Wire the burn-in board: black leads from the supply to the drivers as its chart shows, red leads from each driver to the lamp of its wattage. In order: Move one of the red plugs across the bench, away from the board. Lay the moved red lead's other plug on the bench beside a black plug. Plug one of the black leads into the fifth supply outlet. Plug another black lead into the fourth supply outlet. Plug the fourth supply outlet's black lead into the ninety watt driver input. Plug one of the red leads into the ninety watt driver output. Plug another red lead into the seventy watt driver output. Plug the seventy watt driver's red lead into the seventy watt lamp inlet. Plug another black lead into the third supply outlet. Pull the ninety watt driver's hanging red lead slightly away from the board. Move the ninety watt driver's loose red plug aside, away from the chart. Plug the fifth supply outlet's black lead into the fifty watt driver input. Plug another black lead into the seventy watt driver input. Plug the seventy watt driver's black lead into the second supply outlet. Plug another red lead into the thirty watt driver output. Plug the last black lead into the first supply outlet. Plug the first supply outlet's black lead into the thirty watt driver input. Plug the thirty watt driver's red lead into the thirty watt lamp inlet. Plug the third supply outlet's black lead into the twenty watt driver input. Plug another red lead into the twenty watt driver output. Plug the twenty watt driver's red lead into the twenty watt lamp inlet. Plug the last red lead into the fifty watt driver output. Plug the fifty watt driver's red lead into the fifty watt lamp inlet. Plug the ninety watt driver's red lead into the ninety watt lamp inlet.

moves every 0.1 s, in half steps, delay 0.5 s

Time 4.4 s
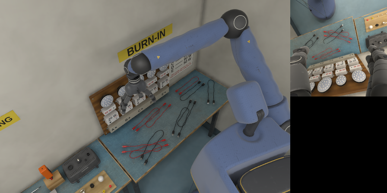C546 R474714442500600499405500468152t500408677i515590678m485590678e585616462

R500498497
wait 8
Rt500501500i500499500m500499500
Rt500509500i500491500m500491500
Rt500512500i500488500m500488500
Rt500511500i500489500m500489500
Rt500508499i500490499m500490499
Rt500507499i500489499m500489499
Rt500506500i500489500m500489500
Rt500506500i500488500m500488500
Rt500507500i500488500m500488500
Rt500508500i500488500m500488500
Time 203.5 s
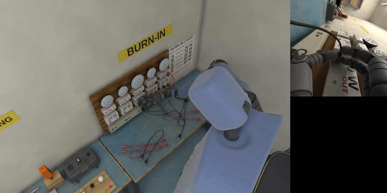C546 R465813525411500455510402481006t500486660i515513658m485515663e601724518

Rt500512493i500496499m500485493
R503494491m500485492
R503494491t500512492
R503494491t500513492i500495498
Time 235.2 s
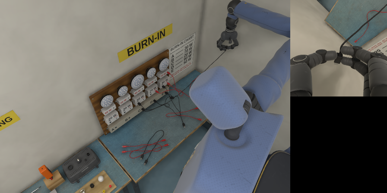C546 R635739592510598519402506519008t500485659i515514660m485517661e685649485

hold
hold
R496492493
R490488490e493488504
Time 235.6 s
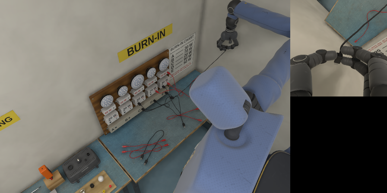C546 R635740592510598519402506519008t500485659i515514660m485517661e685649485

R480480483501498499500e493476502
R470472476504496499500i500493496e493468499
R454462470504494499500i500494497e493460496
R446454464506492497500t500512492i500493496m500486493e489448495
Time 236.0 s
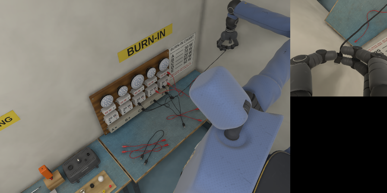C546 R635739592510598519402506519008t500485659i515514660m485517661e685649485

R437448459508490497500t500513492i500491496m500485493
R431448456508488497500t500515491i500490495m500484492
R427448455511488497500
R427452455511486497500
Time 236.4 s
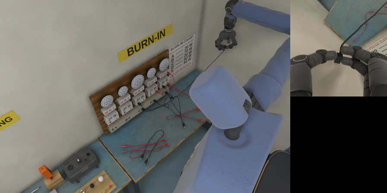C546 R627733588511597522402507516008t500485659i515514659m485517661e684642484

R427454455511486497500m500483492e494490503
R426454453511486497500e487478504
R424458452513484496500e485472505
R421462449514484497500e483474506
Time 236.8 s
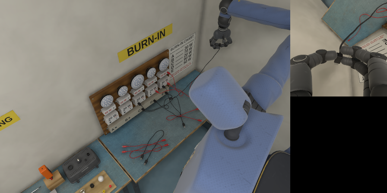C546 R614725580512595529401509510007t500485659i515512659m485517661e683636483

R421464452513484498500e482476507
R421468452513486498500e476474510
R420470450513486498500e471472513
R420474450511486500500e469472515
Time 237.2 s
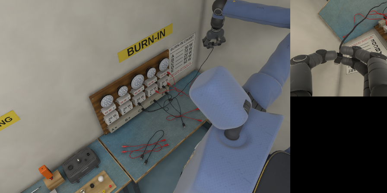C546 R597715570511591540401513499007t500485659i515512659m485517662e681632484

R421474452510486498500e464470518
R426476453508488500500e461464515
R430478457507490501500e458432498
R440480461507492501500e452404481
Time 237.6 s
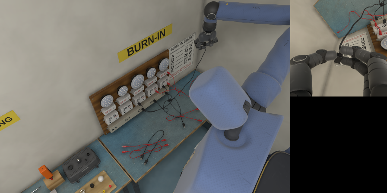C546 R582710562509587548401515491007t500485659i515512659m485517662e675625486

R453482468504494501500e453404474
R464484474503496503500e461424474
R476488482e476450479
R487492490e488472486
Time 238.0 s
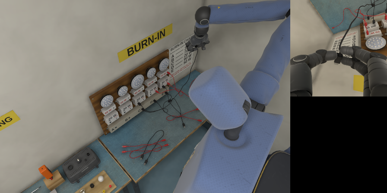C546 R565705553505583556403517484007t500485659i515512659m485517662e665613489

Re501492493
Rt500514491i500493495m500484492
R501496496500498500500t500511493i500495497m500487494
hold
